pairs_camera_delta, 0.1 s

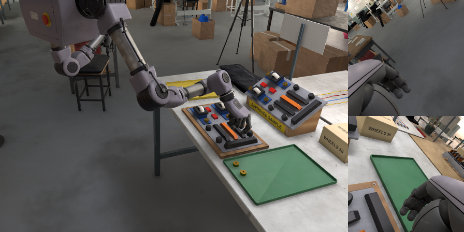R 272 53 1243, -2 86 51, 81 32 -50, 33, tips 15 23 124, 23 71 125, 5 71 125, -11 40 66, -27 38 59. L -377 -376 1728, -2 87 50, -5 50 -87, 60, tips 15 -9 124, 24 -84 125, 5 -84 125, -11 -40 66, -27 -38 60. Base. Camera 773, 2 -86 -50

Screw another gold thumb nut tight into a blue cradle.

R: position x=+0 y=+26 z=-44 rotation rx=-0.1 ry=+4.3 rz=+2.5 grip=-1 thumb thumb_x=+0 thumb_y=+0 thumb_z=+0 index index_x=+0 index_y=+0 index_z=+0 middle middle_x=+0 middle_y=+0 middle_z=+0 ring ring_x=+0 ring_y=+0 ring_z=+0 little little_x=+0 little_y=+0 little_z=-1 | L: position x=+0 y=+0 z=+0 rotation rx=+0.1 ry=+0.0 rz=+0.0 grip=-1 thumb thumb_x=+0 thumb_y=+0 thumb_z=+0 index index_x=+0 index_y=+0 index_z=+0 middle middle_x=+0 middle_y=+0 middle_z=+0 ring ring_x=+0 ring_y=+0 ring_z=-1 little little_x=+0 little_y=+0 little_z=+0 | base forward=+0 left=+0 turn_left=+0.0
